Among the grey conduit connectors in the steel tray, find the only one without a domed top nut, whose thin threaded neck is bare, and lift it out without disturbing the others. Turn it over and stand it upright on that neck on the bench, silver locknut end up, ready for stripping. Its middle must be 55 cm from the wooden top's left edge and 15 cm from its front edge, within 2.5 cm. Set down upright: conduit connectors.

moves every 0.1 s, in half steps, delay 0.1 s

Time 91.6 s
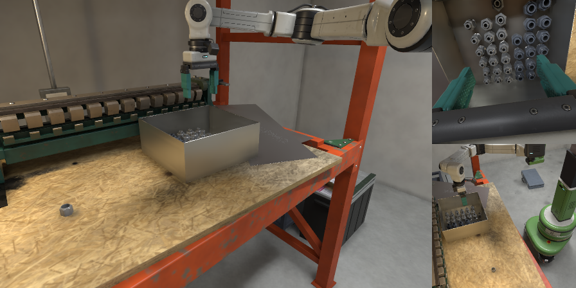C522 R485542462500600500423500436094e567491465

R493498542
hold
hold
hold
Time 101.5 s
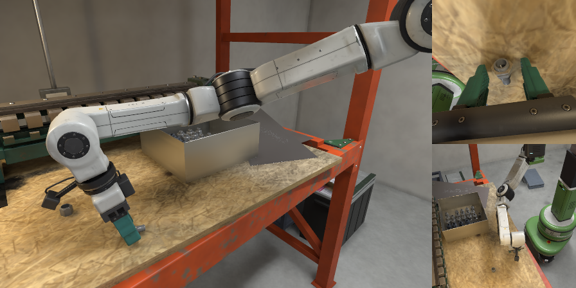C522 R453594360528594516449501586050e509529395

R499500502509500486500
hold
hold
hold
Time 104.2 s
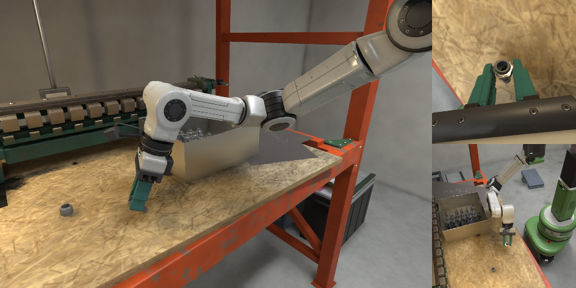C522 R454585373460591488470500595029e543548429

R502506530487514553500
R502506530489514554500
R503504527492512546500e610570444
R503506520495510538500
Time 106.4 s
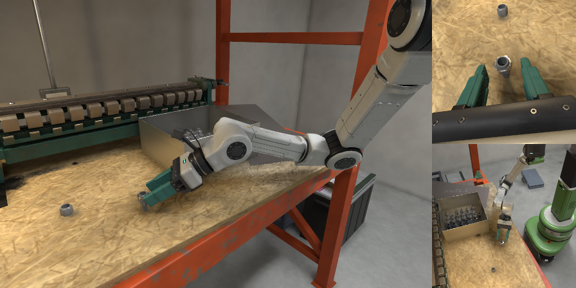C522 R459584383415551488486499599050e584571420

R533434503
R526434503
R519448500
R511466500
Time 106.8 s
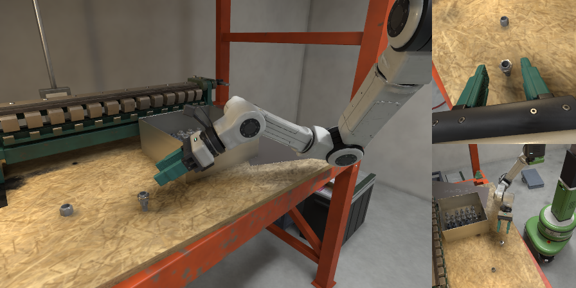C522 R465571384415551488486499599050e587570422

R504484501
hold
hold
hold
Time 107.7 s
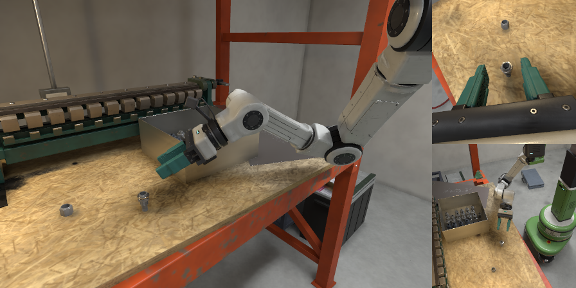C522 R466568384415552488486500599050e586569423

done
